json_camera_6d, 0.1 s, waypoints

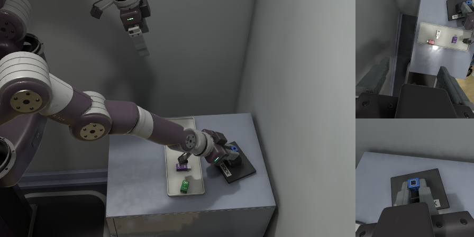R 162 102 1163, 69 21 69, 40 68 -61, 19. L -97 -221 1081, 24 62 75, 7 76 -65, 94. Base. Camera 1006, 1 -66 -75
{"right": {"position": [0.162, 0.102, 1.163], "rotation": [0.604, -0.699, -0.384, 0.404, 0.683, -0.609], "gripper": 0.019}, "left": {"position": [-0.097, -0.221, 1.081], "rotation": [0.968, -0.206, -0.141, 0.066, 0.756, -0.652], "gripper": 0.094}, "base": [0.000, 0.000, 0.000]}

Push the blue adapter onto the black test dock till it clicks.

{"right": {"position": [0.164, 0.102, 1.164], "rotation": [0.605, -0.700, -0.379, 0.409, 0.682, -0.606], "gripper": 0.000}, "left": {"position": [-0.094, -0.221, 1.082], "rotation": [0.969, -0.204, -0.139, 0.066, 0.756, -0.652], "gripper": 0.094}, "base": [0.000, 0.000, 0.000]}
